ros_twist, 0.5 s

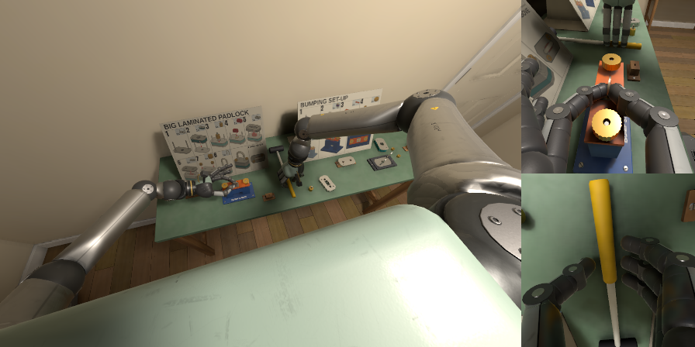R 465 -263 881, -2 3 -100, 6 100 3, 27, tips 0 -23 145, 23 22 147, 0 22 146, -23 22 146. L 484 -2 952, 1 -95 -31, -100 0 -3, 0, tips 0 8 144, 23 -78 145, 0 -6 146, -23 -77 145. Base. Head -16 58. Camera 121 -20 1600, 50 -15 -85, -28 -96 0

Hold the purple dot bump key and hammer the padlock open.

right_twist: {linear: {x: -0.001, y: -0.001, z: -0.025}, angular: {x: -0.05, y: -0.12, z: 0.04}}
right_gripper: {position: 0.027}
right_thumb: {thumb_x: 0.000, thumb_y: -0.008, thumb_z: 0.004}
right_index: {index_x: 0.000, index_y: 0.002, index_z: 0.003}
right_middle: {middle_x: 0.000, middle_y: 0.005, middle_z: 0.001}
right_ring: {ring_x: 0.000, ring_y: 0.002, ring_z: 0.003}
left_twist: {linear: {x: 0.000, y: 0.000, z: 0.000}, angular: {x: 0.00, y: 0.00, z: 0.00}}
left_gripper: {position: 0.000}
left_thumb: {thumb_x: 0.000, thumb_y: 0.000, thumb_z: 0.000}
left_index: {index_x: 0.000, index_y: 0.000, index_z: 0.000}
left_middle: {middle_x: 0.000, middle_y: 0.000, middle_z: 0.000}
left_ring: {ring_x: 0.000, ring_y: 0.000, ring_z: 0.000}
cmd_vel: {linear: {x: 0.000, y: 0.000}, angular: {z: 0.000}}
head: {pan: 0.00, tilt: 0.00}
